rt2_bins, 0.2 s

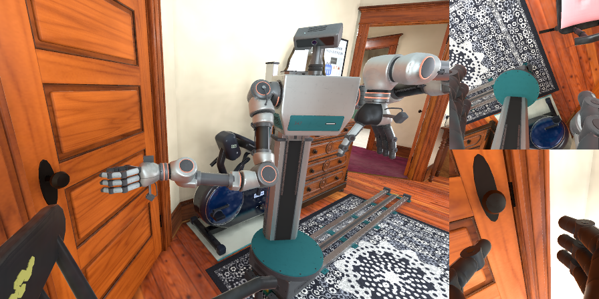R 420 -810 932, 25 -97 3, 97 25 4, 80, tips 0 -49 144, 23 48 146, 0 48 146, -23 48 146. L 483 -34 1029, 0 0 -100, 0 -100 0, 126, tips 0 76 145, 23 -74 147, 0 -74 147, -23 -74 147. Base. Camera 1051 -526 1206, -95 11 -29, 10 99 3

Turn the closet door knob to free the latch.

0 128 111 124 128 129 99 93 128 128 128 128 128 128 128 128 128 128 128 128 128 128 128 128 128 128 0 128 128 128 128 128 128 128 128 128 128 128 128 128 128 128
